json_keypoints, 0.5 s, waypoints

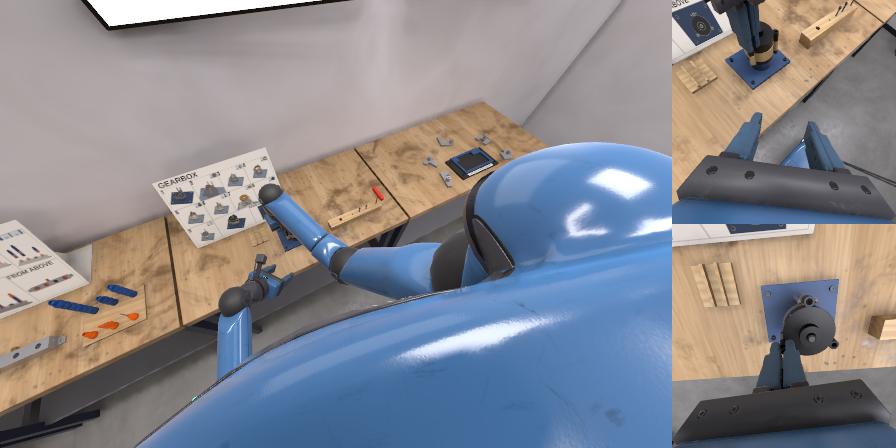R 557 -55 110, 0 0 -100, 9 -100 0, 7. L 394 19 136, 39 -52 -76, -80 -60 0, 60. Base. Camera 90 -32 881, 45 -24 -86, -47 -88 0
{"right": {"points": [557.6, -54.1, 230.0, 556.1, -41.0, 110.0, 558.7, -68.3, 110.1]}, "left": {"points": [347.4, 81.1, 227.2, 362.3, -4.7, 135.6, 425.8, 43.4, 135.5]}, "base": [0.0, 0.0, 0.000]}

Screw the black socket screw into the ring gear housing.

{"right": {"points": [556.2, -54.4, 230.7, 563.6, -47.5, 110.7, 549.5, -61.6, 110.7]}, "left": {"points": [347.3, 81.4, 227.3, 362.1, -4.5, 135.7, 425.7, 43.6, 135.6]}, "base": [0.1, 0.0, 0.000]}
